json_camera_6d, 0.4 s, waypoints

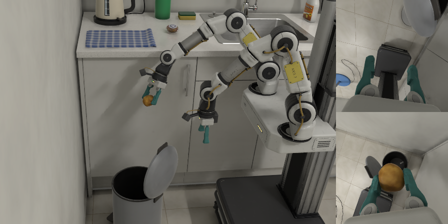R -79 -56 1657, -41 90 15, -66 -41 63, 46. L 142 89 1515, -5 86 51, -13 -51 85, 72. Camera 1564, 5 -86 -51
{"right": {"position": [-0.079, -0.056, 1.657], "rotation": [-0.630, -0.164, -0.759, -0.658, -0.408, 0.634], "gripper": 0.046}, "left": {"position": [0.142, 0.089, 1.515], "rotation": [-0.990, 0.029, -0.138, -0.133, -0.508, 0.851], "gripper": 0.072}}

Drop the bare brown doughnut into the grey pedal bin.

{"right": {"position": [-0.098, 0.045, 1.683], "rotation": [-0.573, -0.099, -0.813, -0.737, -0.372, 0.565], "gripper": 0.046}, "left": {"position": [0.142, 0.089, 1.515], "rotation": [-0.990, 0.029, -0.137, -0.133, -0.508, 0.851], "gripper": 0.072}}
